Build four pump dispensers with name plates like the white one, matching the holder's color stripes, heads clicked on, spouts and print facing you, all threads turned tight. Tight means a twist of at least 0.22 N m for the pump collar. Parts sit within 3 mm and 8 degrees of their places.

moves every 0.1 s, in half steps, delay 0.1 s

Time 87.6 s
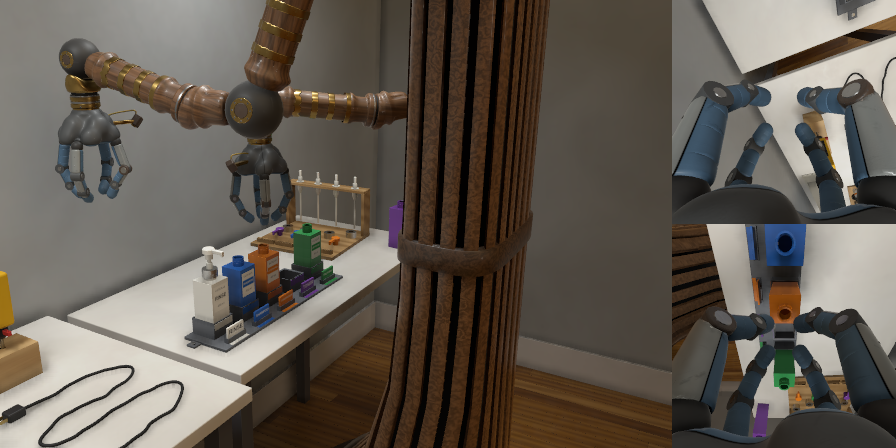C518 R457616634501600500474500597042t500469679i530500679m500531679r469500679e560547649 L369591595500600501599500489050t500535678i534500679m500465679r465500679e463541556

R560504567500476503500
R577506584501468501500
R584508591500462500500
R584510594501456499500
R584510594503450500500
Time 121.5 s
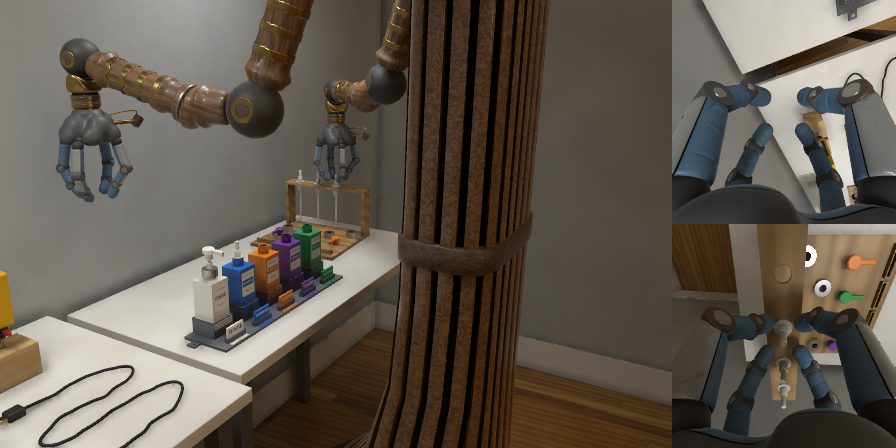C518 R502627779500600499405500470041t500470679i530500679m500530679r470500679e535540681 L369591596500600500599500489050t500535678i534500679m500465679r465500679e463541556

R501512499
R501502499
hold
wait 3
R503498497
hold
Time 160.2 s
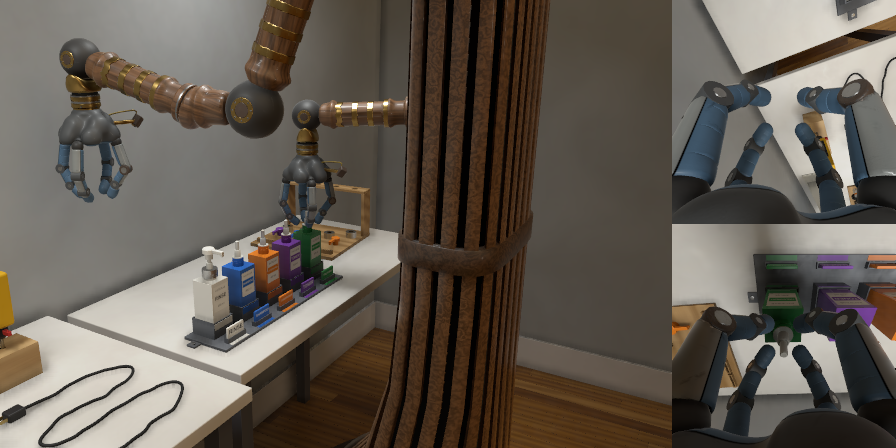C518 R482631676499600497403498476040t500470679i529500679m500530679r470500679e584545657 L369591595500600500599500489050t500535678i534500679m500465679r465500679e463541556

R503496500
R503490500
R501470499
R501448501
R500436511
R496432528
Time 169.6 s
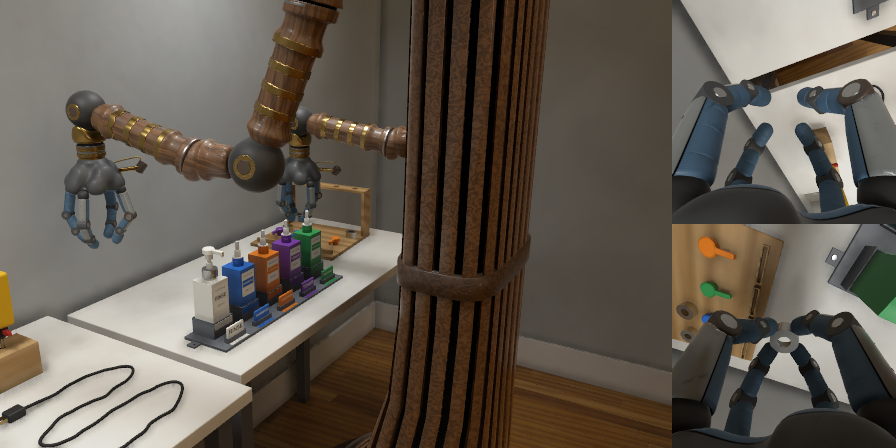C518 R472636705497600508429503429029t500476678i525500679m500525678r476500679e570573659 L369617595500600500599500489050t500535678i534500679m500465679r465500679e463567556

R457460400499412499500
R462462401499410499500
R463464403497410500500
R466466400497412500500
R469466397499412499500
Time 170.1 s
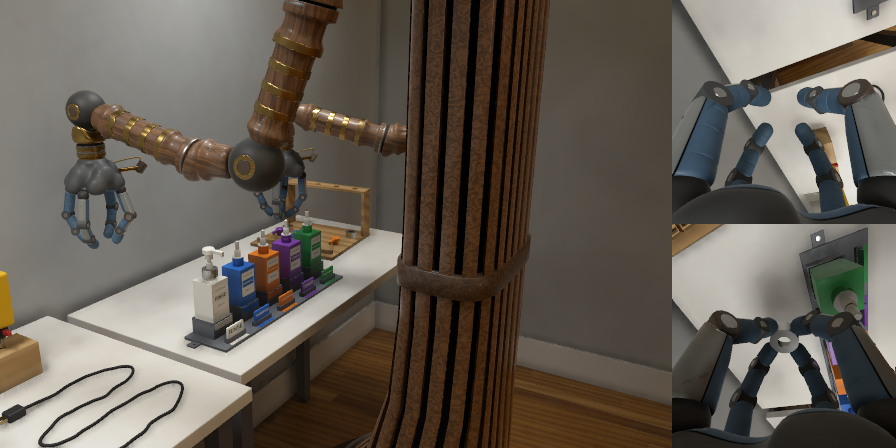C518 R460626677493600503508503400029t500476678i525500679m500525678r476500679e567573659 L369617595500600500599500489050t500535678i534500679m500465679r465500679e463567556

R470466393499412499500
R470466390499416499500
R469468389499422499500
R471470387497428500500
R472476386499434501500
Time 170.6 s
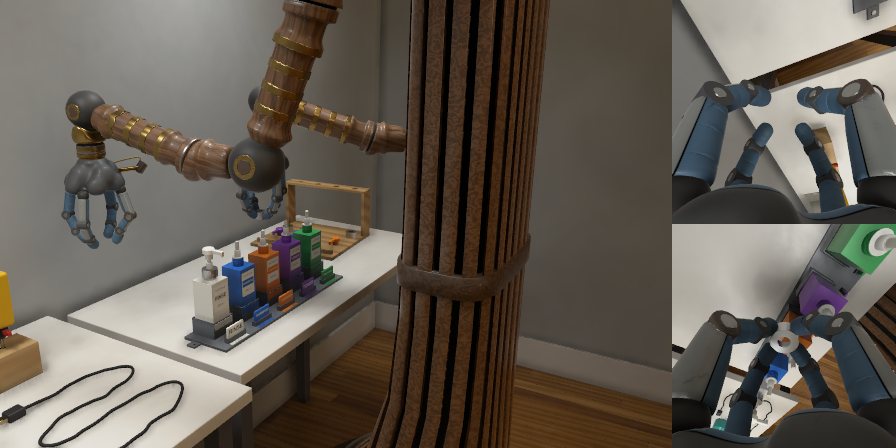C518 R451617646495600497576502435029t500476678i525500679m500525678r476500679e556573655 L369617595500600500599500489050t500535678i534500679m500465679r465500679e463567556

R472484386500440500500
R475494389499448499500
R476502393497456500500
R480508409499466501500
R486510433499476501500
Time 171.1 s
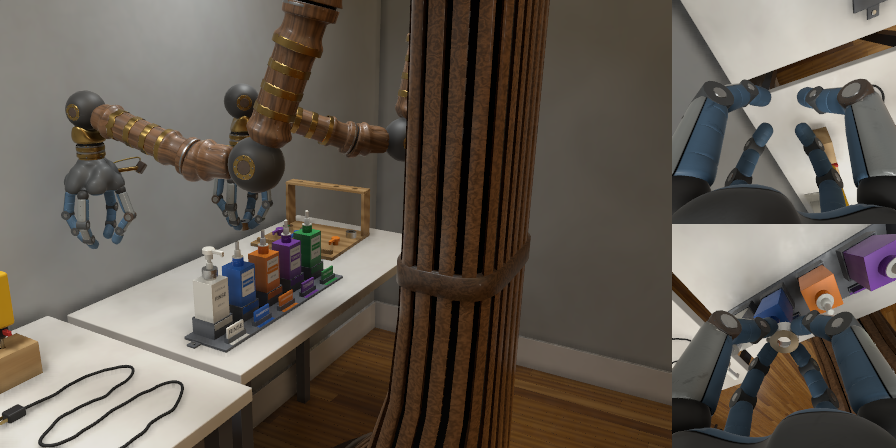C518 R444617616497600496597502478029t500476678i525500679m500525678r476500679e543571648 L369617595500600501599500489050t500535678i534500679m500465679r465500679e463567556

R494508462499486501500
R499504487
hold
hold
R504498502
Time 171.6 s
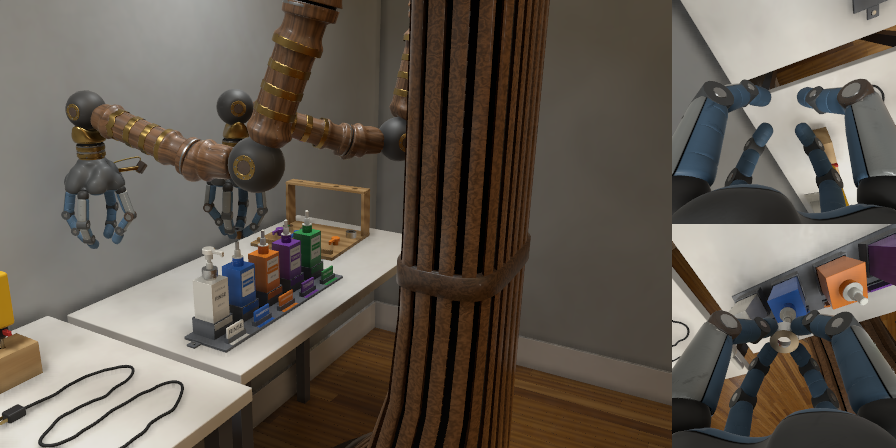C518 R442618611497600495599502484029t500476678i525500679m500525678r476500679e541571647 L369617595500600500599500489050t500535678i534500679m500465679r465500679e463567556

R504502502
R504510504
R504520504
R504528504
R503532503
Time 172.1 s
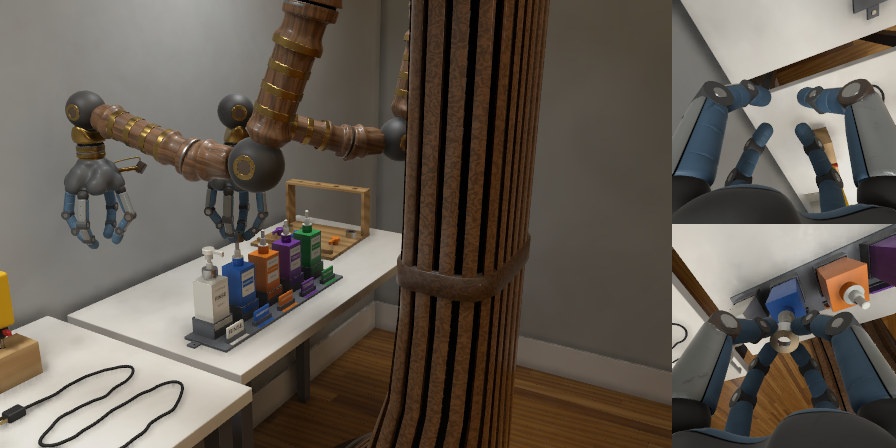C518 R443622611497600495599502484029t500476678i525500679m500525678r476500679e542571647 L369617595500600501599500489050t500535678i534500679m500465679r465500679e463567556

R504534502
R503532500499500501500
R503528500
R503520500
R504514502
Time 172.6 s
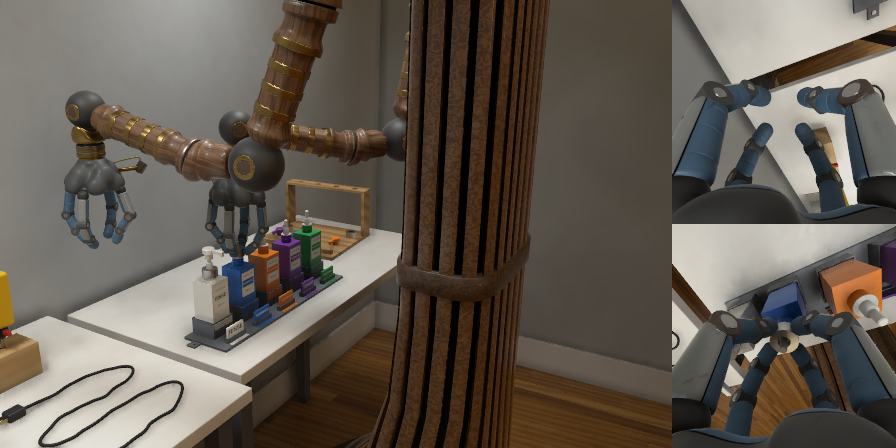C518 R443631611497600494599502484029t500476678i525500679m500525678r476500679e544571648 L369617595500600501599500489050t500535678i534500679m500465679r465500679e463567556

R501510501i485500492
R501508501
R503504500500512500500
R503502500500534500500
R504502502500558500500
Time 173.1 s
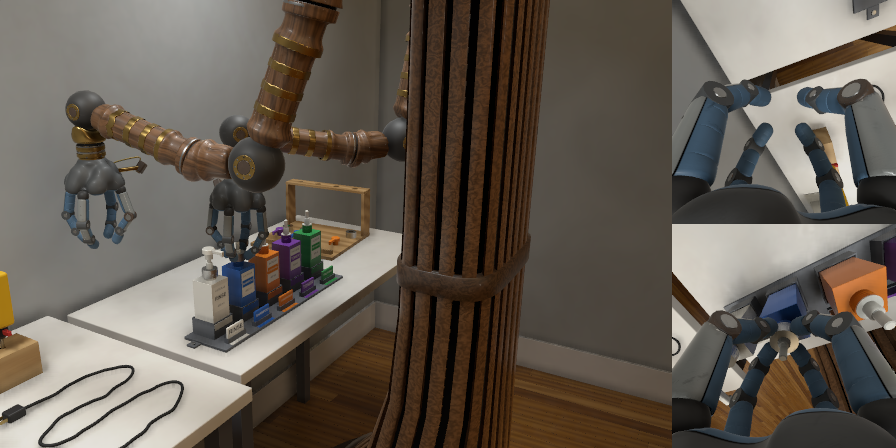C518 R443632611496600495596502472029t500476678i525500678m500525678r476500679e544572648 L369617595500600501599500489050t500535678i534500679m500465679r465500679e463567556

R504502502500578500500
R504502502500590500500
R504502502500592500500
R503502500500592500500
R503502500501592499500
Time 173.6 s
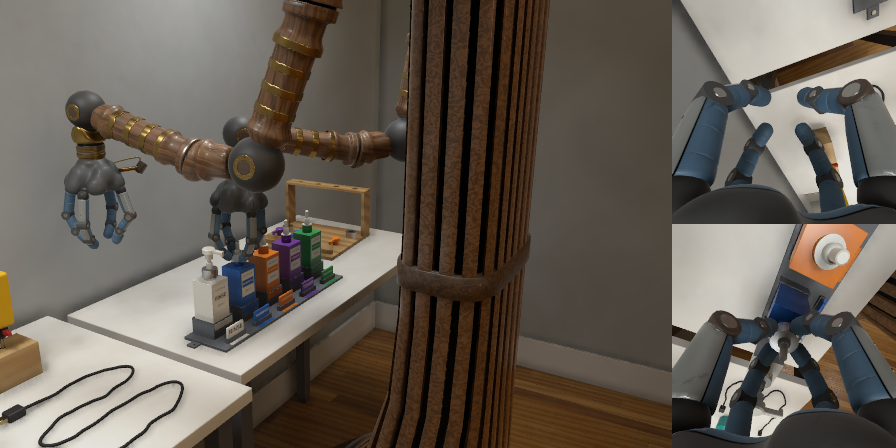C518 R443633611493600499545502411029t500476678i525500678m500525678r476500679e545572648 L369617595500600501599500489050t500535678i534500679m500465679r465500679e463567556

R504502502501592499500
R504502502500592500500
R504502502500592500500
R504502502500592500500r514498493e489498486
R503502503500594500500
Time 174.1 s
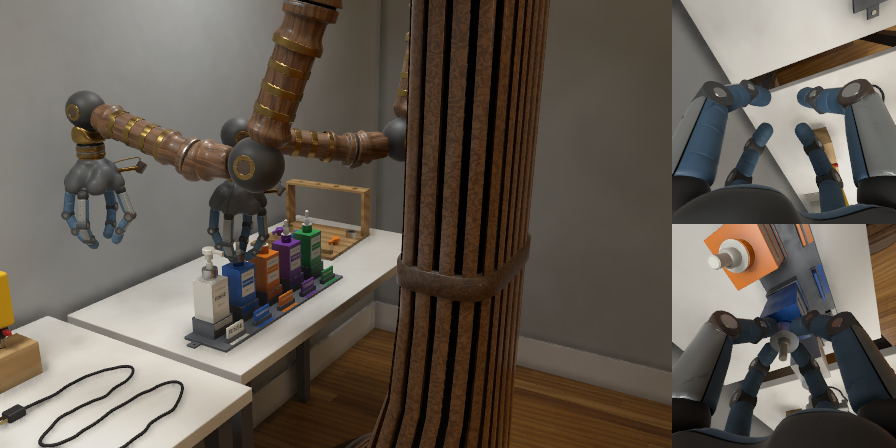C518 R443633612495600504460502408029t500476678i525500678m500525678r476500679e543571646 L369617595500600501599500489050t500535678i534500679m500465679r465500679e463567556

R503502500500596500500
R503502500500596500500
R504502502500596500500
R503502503500596500500
R501502501499596499500
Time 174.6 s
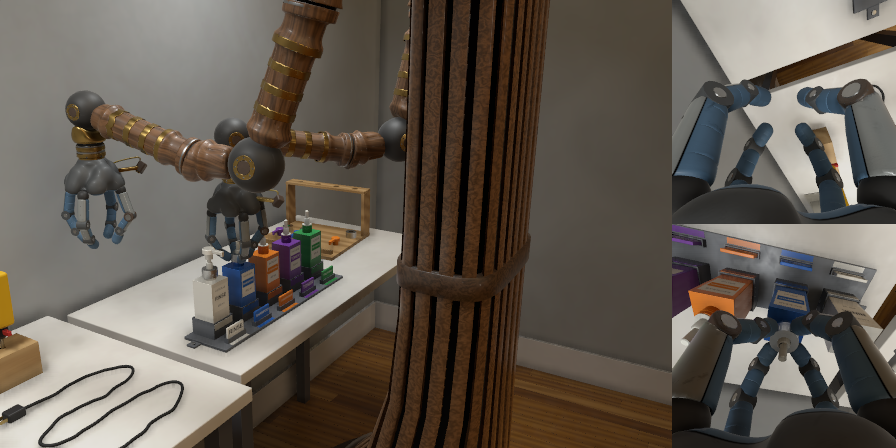C518 R443633611500600507403502476029t500476678i525500678m500525678r476500679e540571644 L369617595500600501599500489050t500535678i534500679m500465679r465500679e463567556

R503502503499596499500
R504502502500596500500
R503502500500596500500
R503502500500596500500e495498489
R504502502500596500500
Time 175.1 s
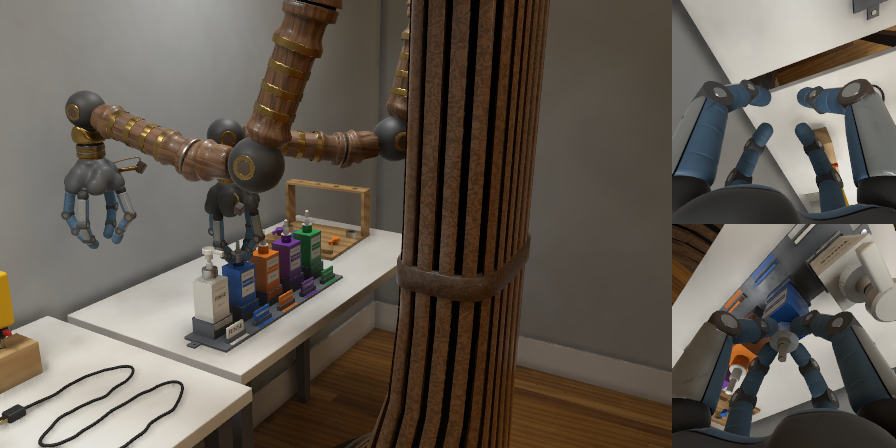C518 R443633611506600503422502563029t500476678i525500678m500525678r476499679e538570641 L369617595500600501599500489050t500535678i534500679m500465679r465500679e463567556

R504502502500596500500
R503502503500596500500
R503502503500596500500
R504502502500596500500
R504502502500596500500
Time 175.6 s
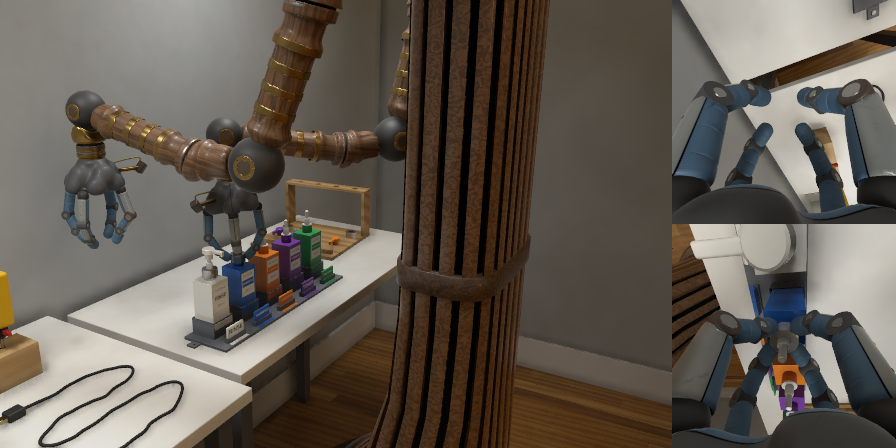C518 R443633611506600497502502600029t500476678i525500678m500525678r476499679e539570641 L369617595500600501599500489050t500535678i534500679m500465679r465500679e463567556

R504502502500594500500
R504502502501594501500
R504502502501586501500
R504502502500570500500
R503502503500548500500
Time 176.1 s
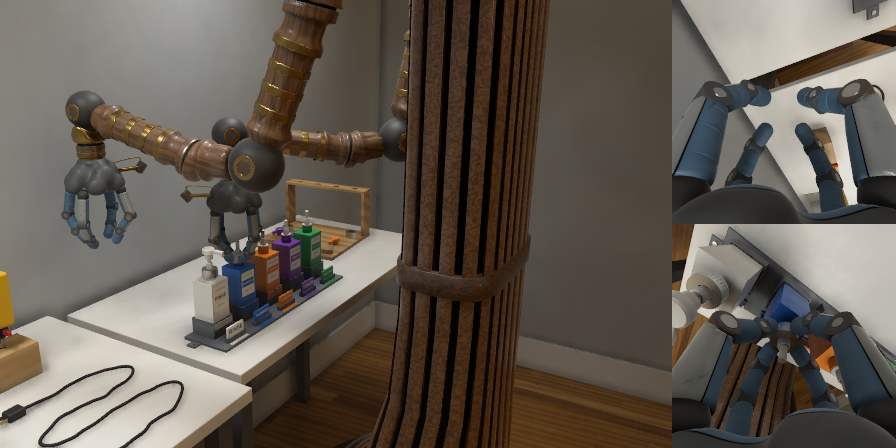C518 R443633611502600494575502567029t500476678i525500678m500525678r476499679e542571643 L369617595500600501599500489050t500535678i534500679m500465679r465500679e463567556

R503502503500524500500
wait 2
Rt500507496i488501494m500489495r512500494
Rt500503499i496500498m500496498r505500498
R503502500503480500500t500499500i501500500m500501500r499500500
R503502500506456503500t500499500i501500500m500501500r499500500
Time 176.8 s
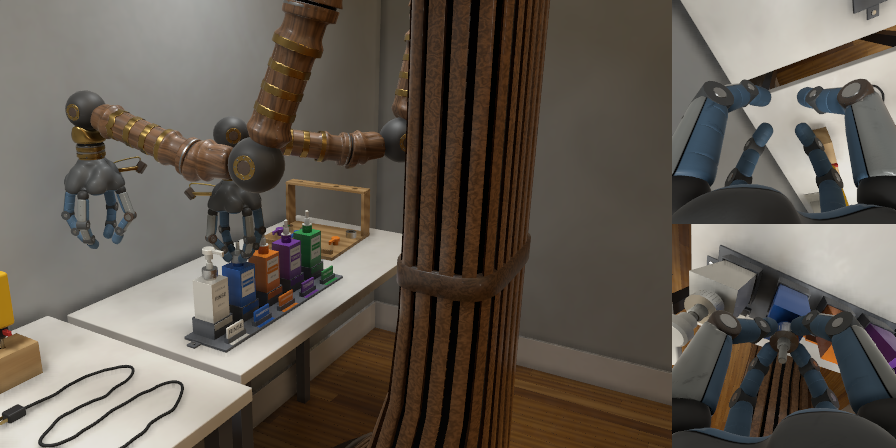C518 R443633611502600494580502560030t500476679i525500679m500525678r475499679e542571643 L369617595500600501599500489050t500535678i534500679m500465679r465500679e463567556

R504502502506432503500t500498500i501499500m500501500r498500500
R504500502506414503500t500498500i502499500m501502500r498500500
R504498502504406504500t500495500i505499500m501505500r495500500e500498494
R504496502503404506500t500495500i505500500m501505500r495501500
R504496499501404504500m500503500
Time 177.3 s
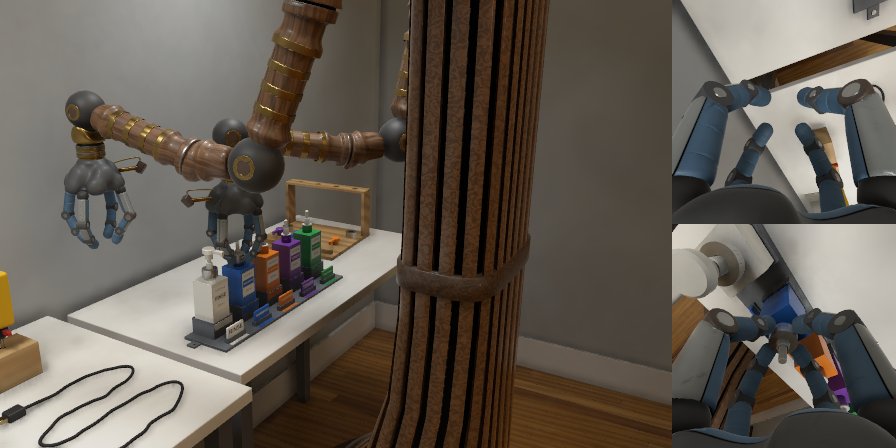C518 R443634612501600499517500598040t500470679i529499679m500530679r471499679e542571643 L369617595500600501599500489050t500535678i534500679m500465679r465500679e463567556

R503498500501406501500t500499500
R503500500500406500500
R503500500500406500500
R501498501500408500500
R501498501500408500500
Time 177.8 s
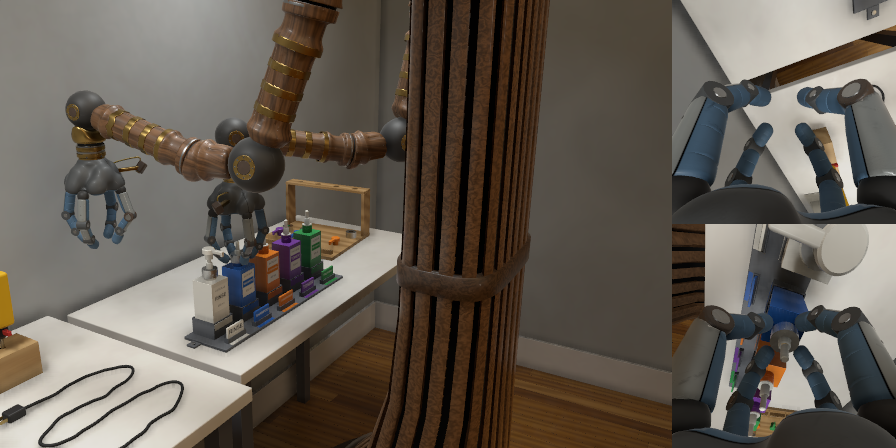C518 R443634612500600500432500574044t500468679i532500679m500531679r468500679e542571644 L369617595500600501599500489050t500535678i534500679m500465679r465500679e463567556

R503498500500408500500
R503500500500408500500
R503500500500406500500
R503498500500406500500
R503498500500408500500
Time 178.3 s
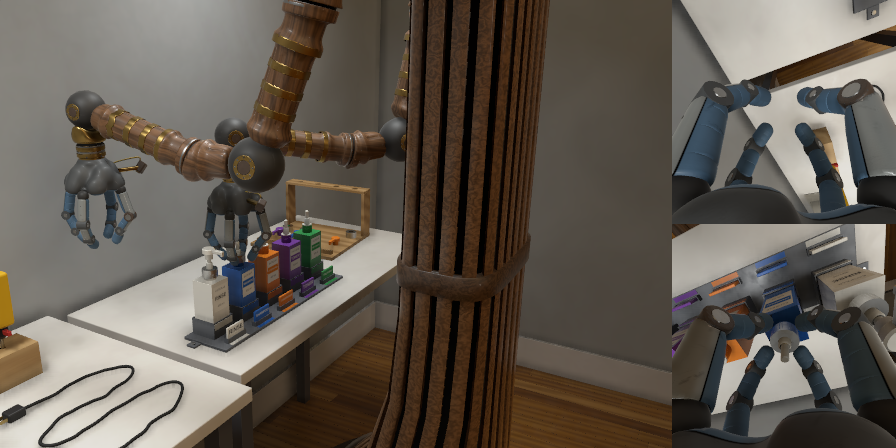C518 R443634611500600500400500492044t500468679i532500679m500531679r468500679e542571645 L369617595500600501599500489050t500535678i534500679m500465679r465500679e463567556

R503498500500408500500
R503498500500408500500
R503498500500406500500
R503500503500406500500
R501500501500408500500
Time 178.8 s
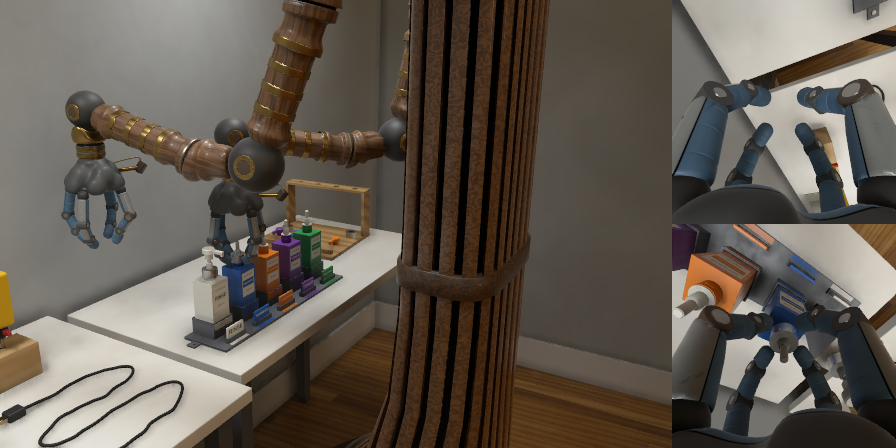C518 R443633611500600500444500417044t500468679i532500679m500531679r468500679e541571646 L369617595500600501599500489050t500535678i534500679m500465679r465500679e463567556

R503498500501408501500e499500493
R503498500501412501500
R504498499500426500500
R503498503500448500500
R503498500499474501500
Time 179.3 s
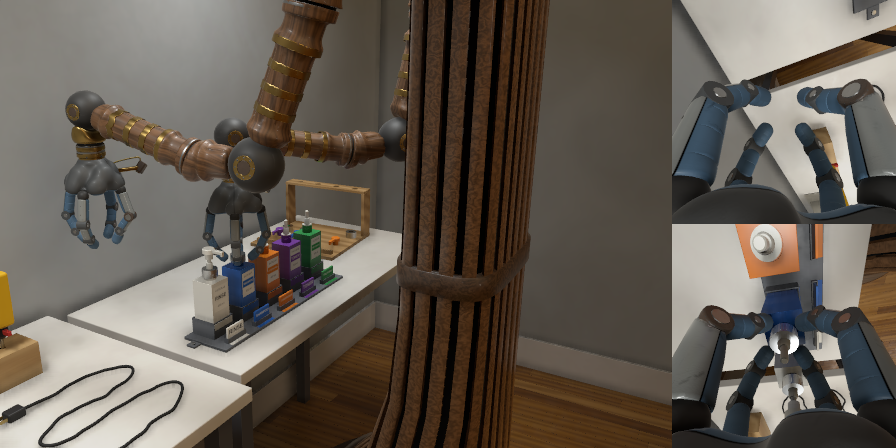C518 R443633611501600500520500402044t500468679i532500679m500531679r468500679e541571645 L369617595500600501599500489050t500535678i534500679m500465679r465500679e463567556

R501500501499492501500
hold
hold
R503498500
hold
R506498500
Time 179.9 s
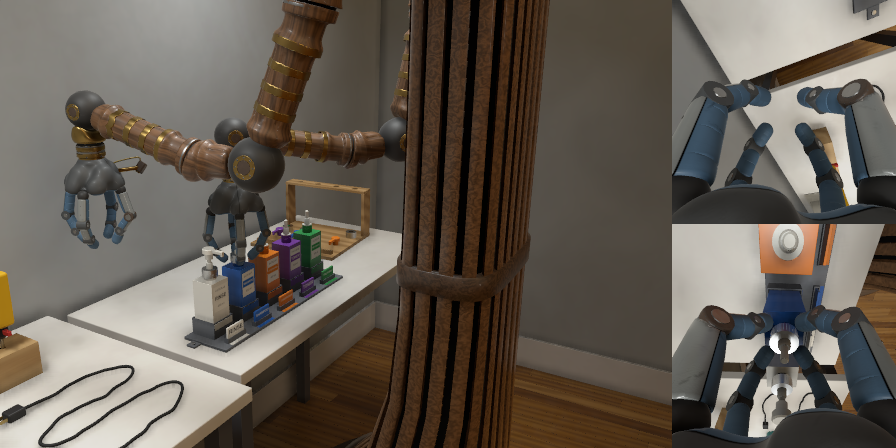C518 R443634611500600500527500404044t500468679i532500679m500531679r468500679e542571645 L369617595500600501599500489050t500535678i534500679m500465679r465500679e463567556

hold
R504498502
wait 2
R503500500500502500500t500503500i497500500m500497500r504500499
R503498500500504500500t500505500i495500500m500495500r506500499
R503498500500506500500t500505500r506500500
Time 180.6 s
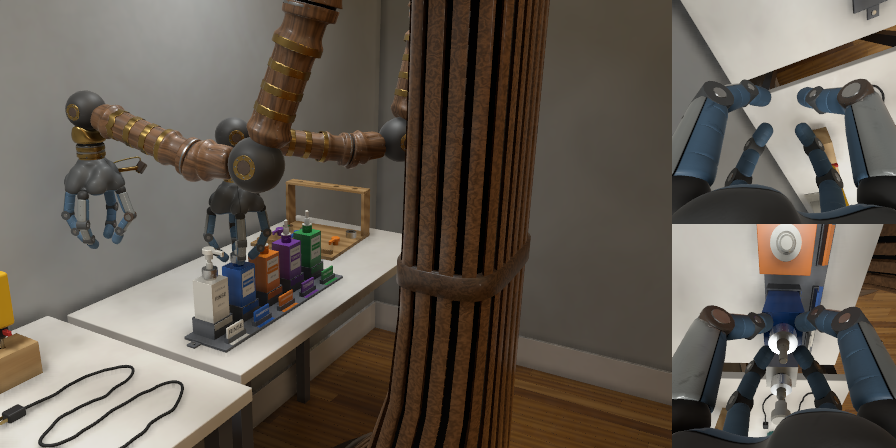C518 R443634611500600500526500404041t500470679i531500679m500530679r470500679e542571645 L369617595500600501599500489050t500535678i534500679m500465679r465500679e463567556

R504498502500510500500t500505500i495500500m500495500r505500500
R504500502500526500500t500505500i495500500m500495500r505500500
R501500501500544500500t500501500i495500500m500495500r501500500
R501500501500566500500t500502499i498500499m500498499r502500499
R504500502500584500500t500506497i493501496m499492496r509499496
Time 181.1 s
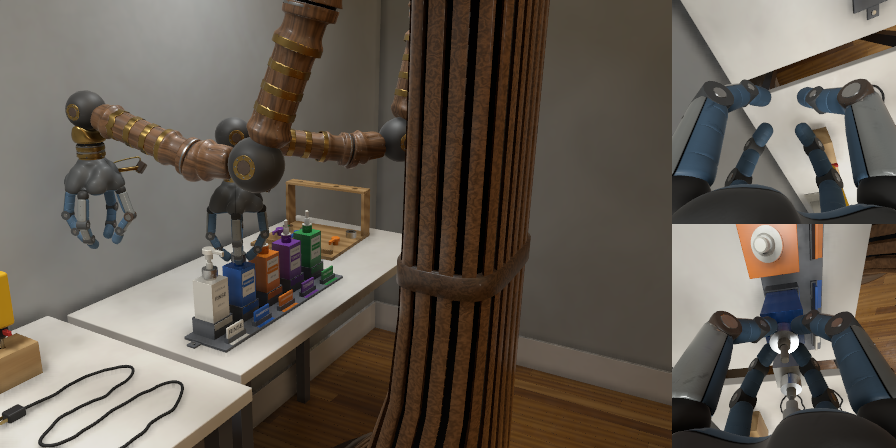C518 R443633612500600500499500400032t500474680i525499680m500526680r474501680e542571645 L369617595500600501599500489050t500535678i534500679m500465679r465500679e463567556

R504500502500592500500t500510495i488501493m499487493r515499493
R503500500500594500500t500512494i484501492m499483491r518499491
R503500500500592500500
R503500500500592500500m499484492
R503498500500592500500
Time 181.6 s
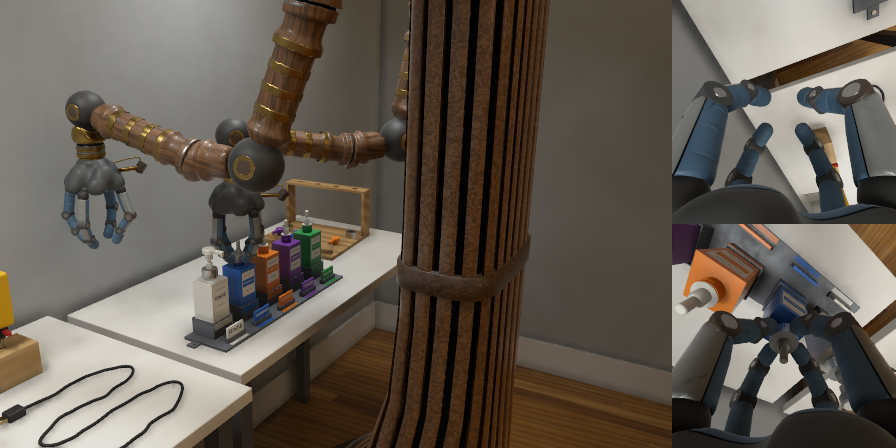C518 R443634612500600500422500437029t500476679i524499678m500525679r475501679e542571645 L369617595500600501599500489050t500535678i534500679m500465679r465500679e463567556

R503498500500592500500
R503500500500592500500
R503500500500592500500
R503500500500592500500
R503500500499594501500
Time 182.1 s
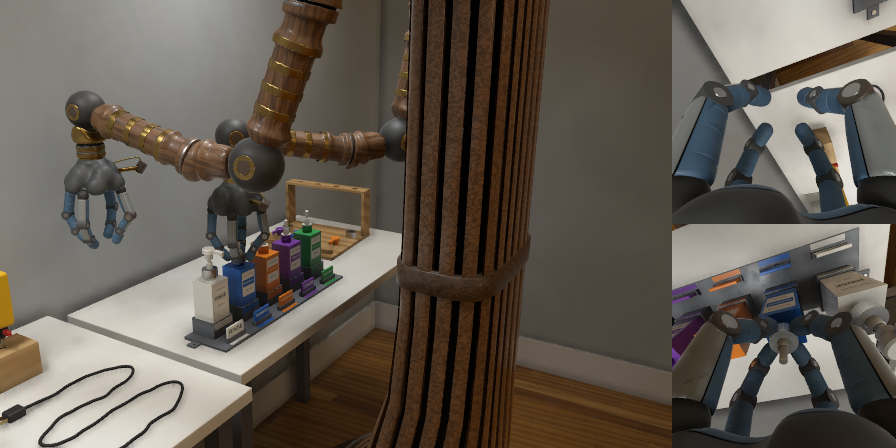C518 R443634611500600500402500522029t500476679i524499678m500525679r475501679e542571645 L369617595500600501599500489050t500535678i534500679m500465679r465500679e463567556

R503500503499594501500
R503500503500592500500e499500490
R504500502500592500500
R504500499500592500500
R501500501500592500500
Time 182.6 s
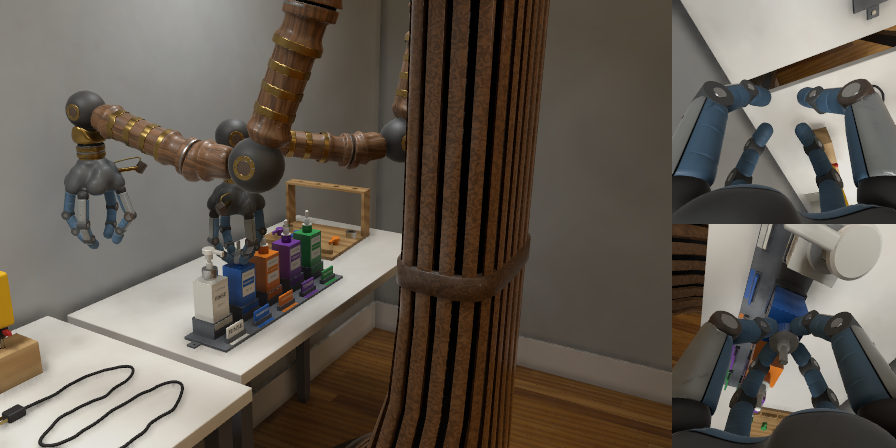C518 R443634611500600500456500590029t500476679i524499678m500525679r475501679e543571644 L369617595500600501599500489050t500535678i534500679m500465679r465500679e463567556

R501500501500592500500
R504500502500592500500
R504500502500588500500
R503500500500572500500
R503500500500550500500
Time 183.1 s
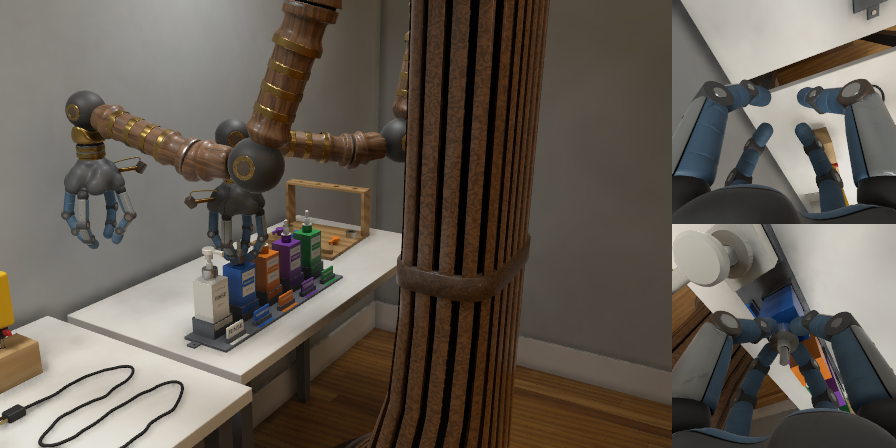C518 R443634612500600500539500592029t500476679i524499678m500525679r475501679e542571643 L369617595500600501599500489050t500535678i534500679m500465679r465500679e463567556

R503500500501524501500
hold
R504500502500500500500i486501493m498484492r517498491
Rm498485493r516498492
Rt500506497i492501496m499491496r510499495
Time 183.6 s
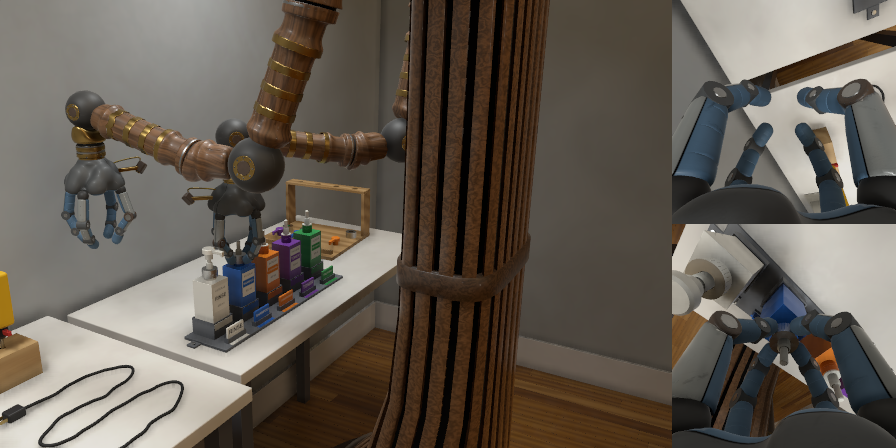C518 R443634611500600500554500584029t500476679i524499678m500524679r475500679e543571644 L369617595500600501599500489050t500535678i534500679m500465679r465500679e463567556

R503500500501502499500t500501499i498500499m500498499r502500499
R503500500501496499500t500499500i501500500m500501500r499500500
R503500500500474500500t500499500i501500500m500501500r499500500
R504498502500450500500t500498500i502500500m500502500r498500500
R503498503500428500500t500498500i502500500m500502500r498501500
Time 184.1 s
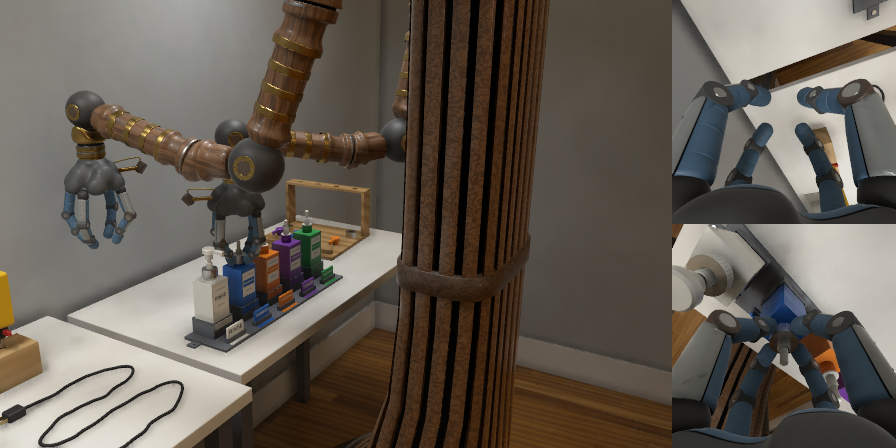C518 R443634612500600500542500591033t500474679i526500679m500526679r473500679e542571644 L369617595500600501599500489050t500535678i534500679m500465679r465500679e463568556

R501498501500412500500t500495500i505500500m500505500r495500500
R503498500500408500500i505500500
R503498500500408500500
R503498500500408500500
R503498500500408500500
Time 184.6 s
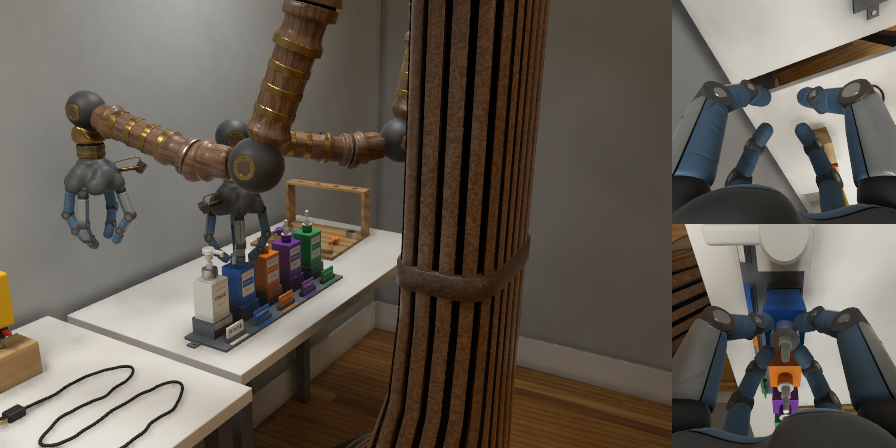C518 R443634612500600501460499592043t500469679i532500679m500531679r468500679e542571644 L369617595500600501599500489050t500535678i534500679m500465679r465500679e463567556

R503498500500408500500
R501500501500408500500
R503500500499408499500e497498494
R503498500499408499500
R501498499500408500500
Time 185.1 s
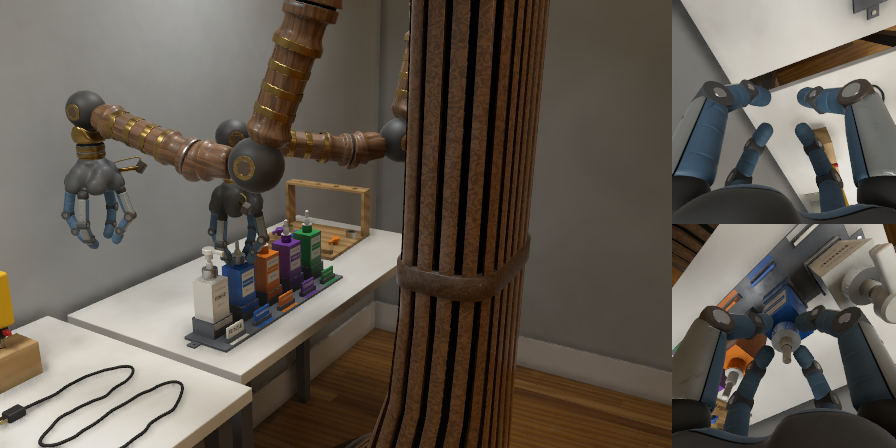C518 R443634612500600500403500526044t500468679i532500679m500532679r468500679e542571644 L369617595500600501599500489050t500535678i534500679m500465679r465500679e463567556

R501498501500408500500
R503498500500408500500
R503498500499408501500
R504500502499410501500
R503500500500408500500
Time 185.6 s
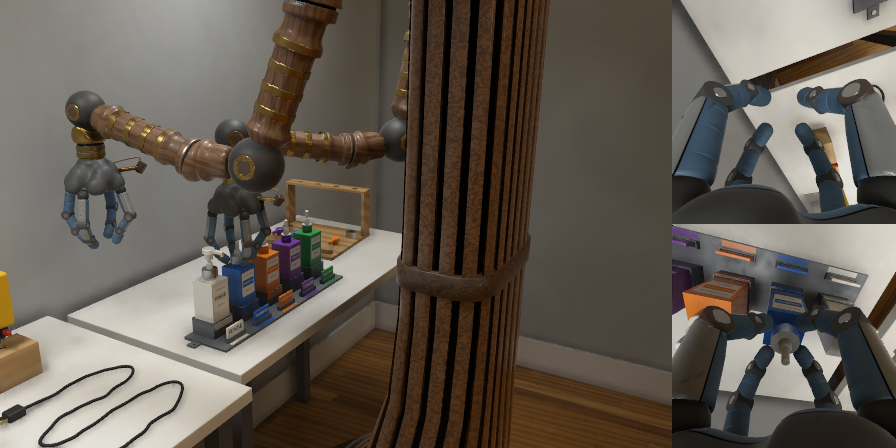C518 R443634612500600499419500441044t500468679i532500679m500532679r468500679e542571645 L369617595500600501599500489050t500535678i534500679m500465679r465500679e463567556

R501498501501408501500
R503498500501408501500
R504498502500408500500
R503500500500408500500
R501500501500408500500
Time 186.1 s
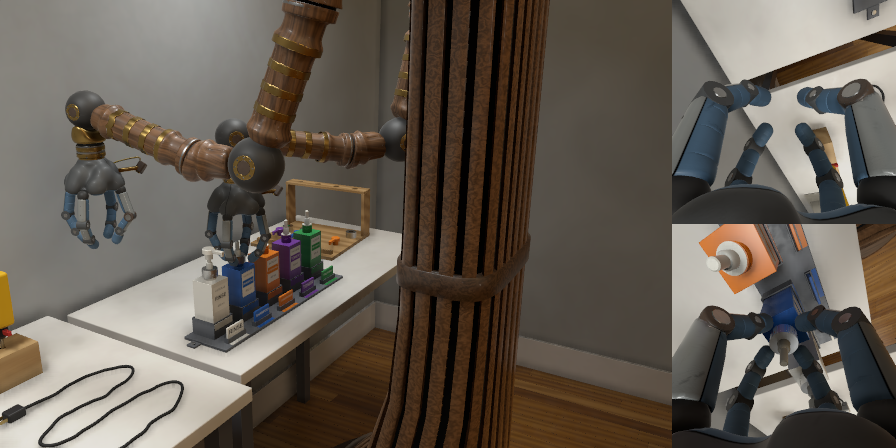C518 R443634612500600500496500400044t500468679i532500679m500532679r468500679e542571646 L369617595500600501599500489050t500535678i534500679m500465679r465500679e463567556

R503498500500408500500
R503498500500408500500
R503498500500408500500
R503498500499410501500
R503498500499424501500e502500496
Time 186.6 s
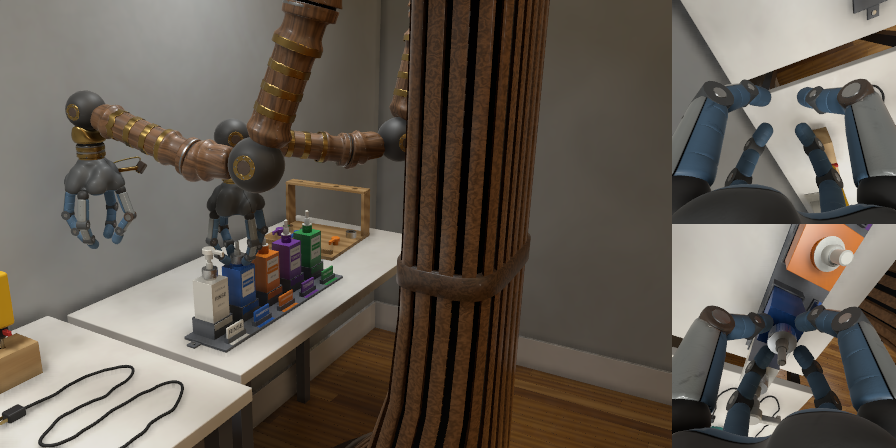C518 R443634612501600500575499434044t500468679i532500679m500532679r468500679e541571646 L369617595500600501599500489050t500535678i534500679m500465679r465500679e463567556

R504498502501442501500
R503498500501466501500
hold
hold
R503500500500502500500t500503500i498500500m500497500r503500500
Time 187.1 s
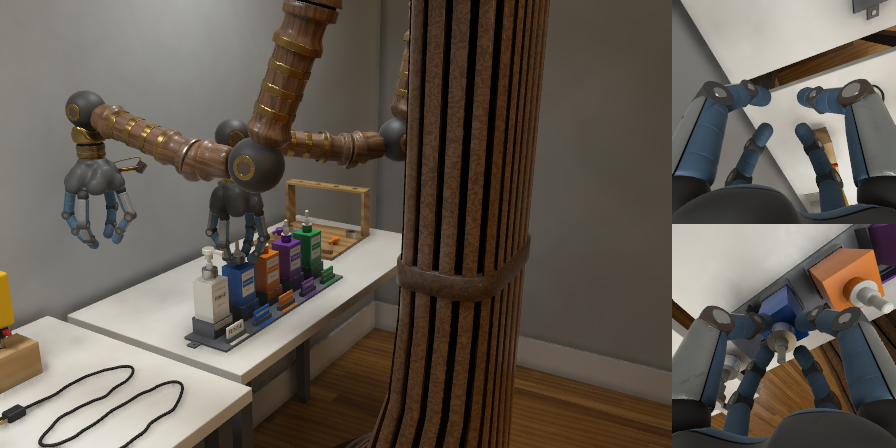C518 R443634612500600500594500466044t500468679i532500679m500532679r468500679e542571646 L369617595500600501599500489050t500535678i534500679m500465679r465500679e463567556

R503500500500504500500t500505500i495500500m500494500r506500500
R503498500500506500500t500505500
R501498501500510500500t500505500i495500500m500494500r506500500
R503498503500526500500t500506500i495500500m500494500r507500499
R504498502500546500500t500500499i495500500m500499499r502500499
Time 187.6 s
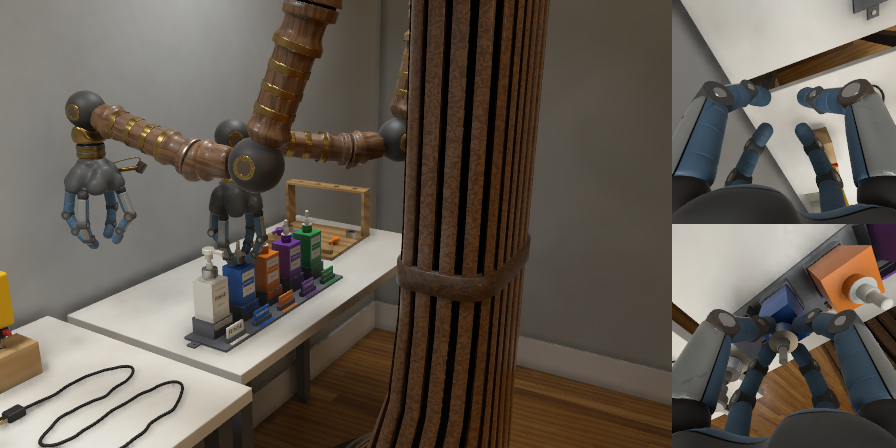C518 R443634612500600500591500459032t500474680i527500679m500526680r474500680e541571646 L369617595500600501599500489050t500535678i534500679m500465679r465500679e463567556

R503500500500568500500t500503498i498500499m499496498r504499498
R503500500500584500500t500507496i493501496m499490495r510499495
R503498500500592500500t500511495i487501493m499485493r516499492
R503498500500594500500t500513494i484501492m499482491r519499491
R503498500500592500500i484501492
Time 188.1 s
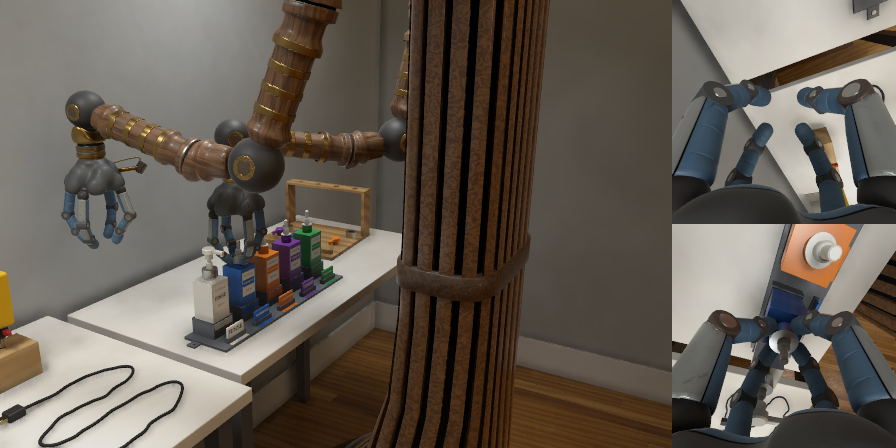C518 R443634612501600500539500408029t500475679i525499679m501524679r476501679e541571646 L369617595500600501599500489050t500535678i534500679m500465679r465500679e463567556

R503500500500592500500r517498491
R501500501500592500500
R503498503500592500500
R503498500500592500500
R503498500500592500500
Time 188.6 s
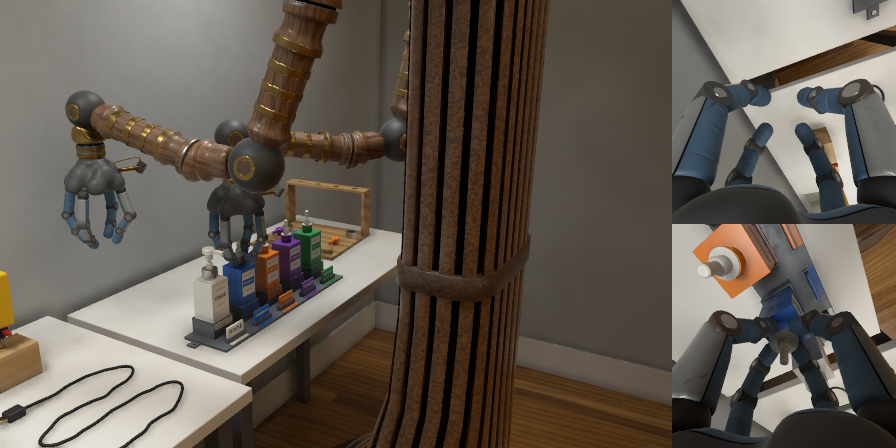C518 R443634612500600500453500412029t500476679i525499679m501524679r476501679e542571646 L369617595500600501599500489050t500535678i534500679m500465679r465500679e463567556

R503498500500592500500
R504498502500594500500
R503500503500594500500
R501500501500592500500e499498490
R503498500500592500500i484502491m497483491r517497491
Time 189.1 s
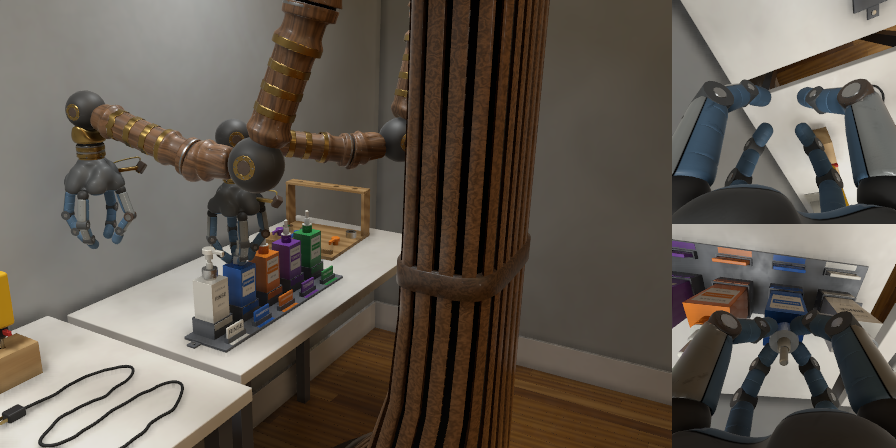C518 R443635612500600500402500482029t500476679i525499678m501524679r476501679e542571645 L369617595500600501599500489050t500535678i534500679m500465679r465500679e463567556

R504498499500592500500
R503498500500592500500
R503498500500592500500
R501498501500592500500
R501498501500588500500
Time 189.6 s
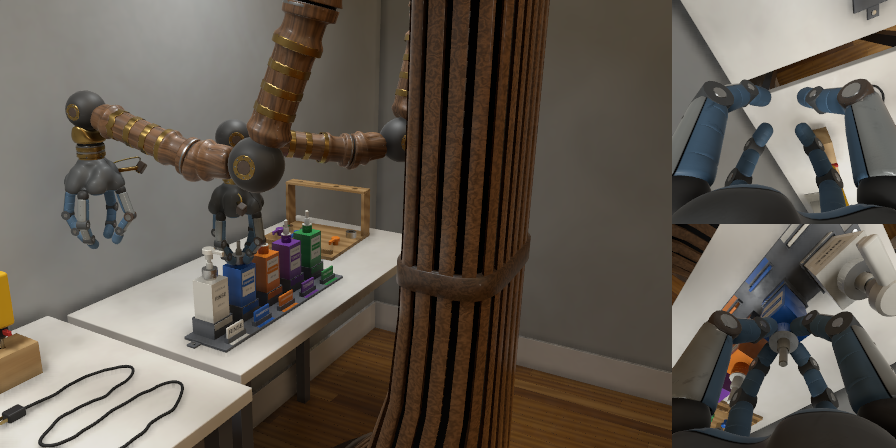C518 R443635611500600500424500565029t500476679i524500678m500524679r476500679e542571644 L369617595500600501599500489050t500535678i534500679m500465679r465500679e463567556

R503498500500572500500
R504498502500550500500
R504498502500526500500i484504492m494483491r516495491
Ri483506492m492483492r515493493
hold
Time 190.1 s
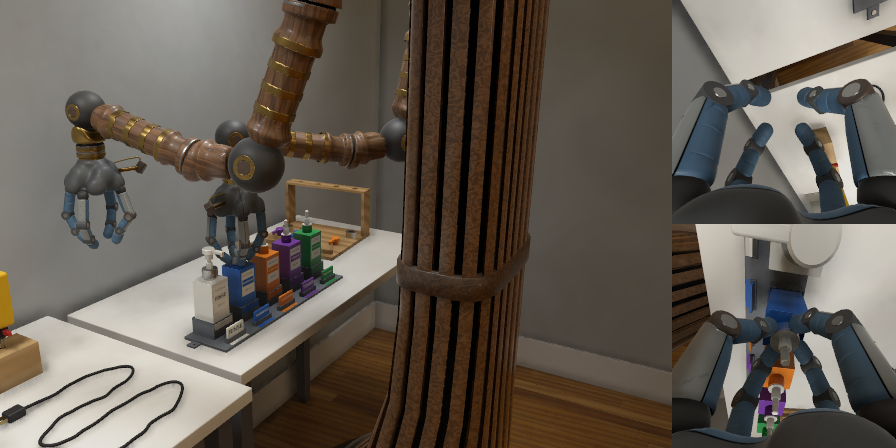C518 R443635612500600500464500593029t500476679i525497678m505524679r478503678e542571644 L369617595500600501599500489050t500535678i534500679m500465679r465500679e463567556

Ri483507492m490483492r515492493
Rt500508497i489504495m496489495r510496495
R503500500500500500500t500502499i497501499m499497499r502499499
R503498500500498500500t500499500i501500500m500501500r499500500
R503496500500496500500t500499500i501500500m499501500r498500500
R503494500500490500500t500498499i501500499m499502499r498500499
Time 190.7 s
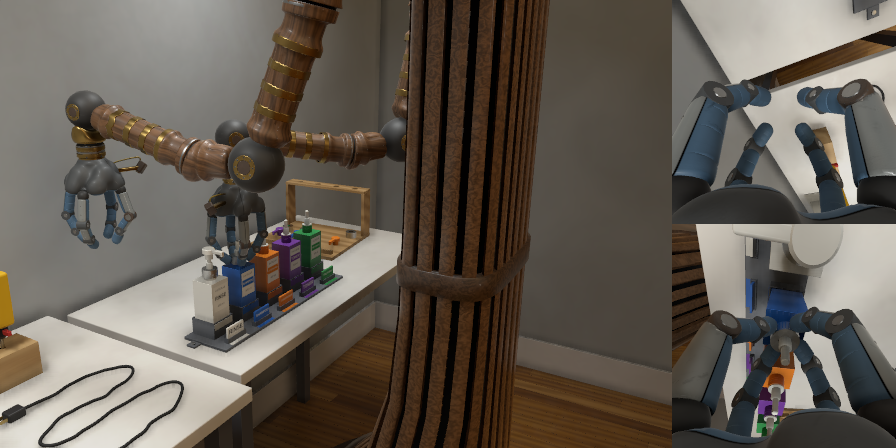C518 R443634612500600500461500592032t500474679i527496679m505525680r476504679e542571644 L369617595500600501599500489050t500535678i534500679m500465679r465500679e463567556

R503492500500470500500t500498499i502500499m499502499r498500499
R501490501501446501500t500494500i506501500m498507500r492499500
R501490501500426500500i506502500m497506500r493498500
R504488502500414500500i504503500m497505500r495497500
R503486500500408500500i501502500m498502500r498498500
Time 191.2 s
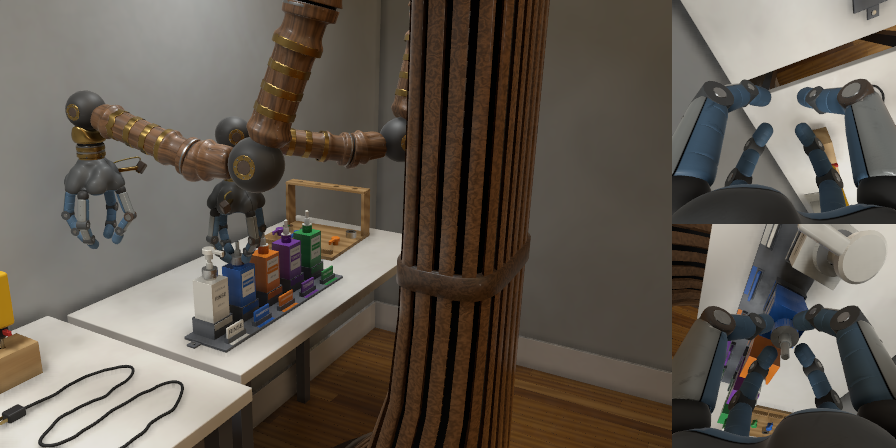C518 R443632612500600500423500564044t500468679i533498678m502532679r469502679e542571645 L369617595500600501599500489050t500535678i534500679m500465679r465500679e463567556

R503486500500406500500m498501500
R503486500500408500500r499499500
R503488503500408500500
R503488500500406500500
R503486500500408500500e496500493
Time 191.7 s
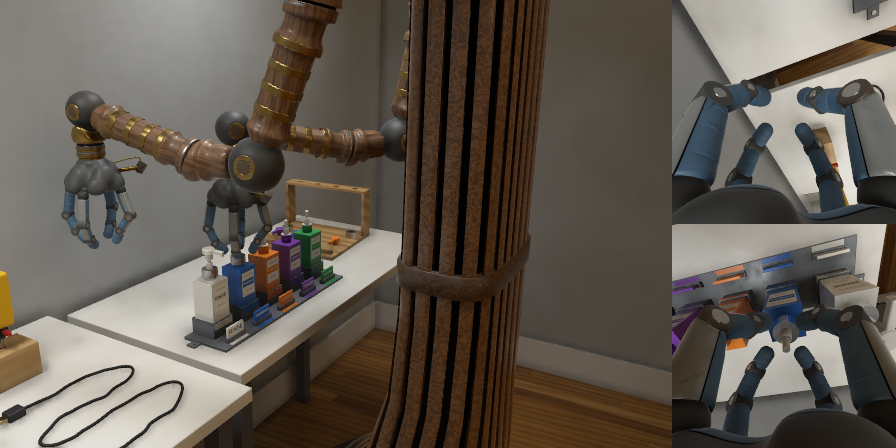C518 R443629612500600500402500479046t500467679i533499678m500533679r467500679e542571645 L369617595500600501599500489050t500535678i534500679m500465679r465500679e463567556

R503486500500408500500
R503486500500408500500
R501486501500408500500
R503486500500406500500
R503486500501406501500
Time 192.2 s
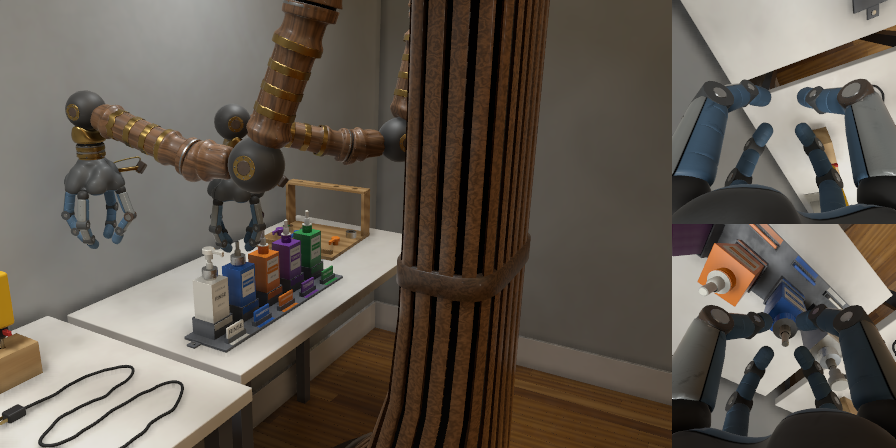C518 R443625611500600499456500410046t500467679i533499678m500533679r467500679e541571645 L369617595500600501599500489050t500535678i534500679m500465679r465500679e463567556

R503488500501408501500
R501488501500408500500
R503486500500408500500
R503486500500410500500
R504486502500418500500
